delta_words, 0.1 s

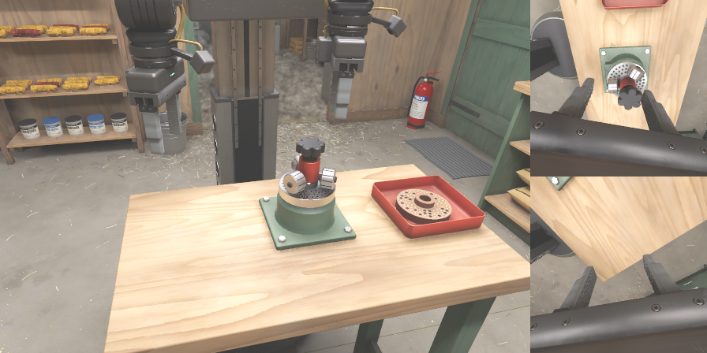R -164 260 555, 0 100 0, -17 0 -99, 68. L 134 224 621, -1 100 0, -5 -1 -100, 68. Base. Camera 462, 1 52 85, 100 -1 0

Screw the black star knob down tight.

R right 1 tipaway 0 L right 37 up 11 away 22 tipaway 0 B500500500
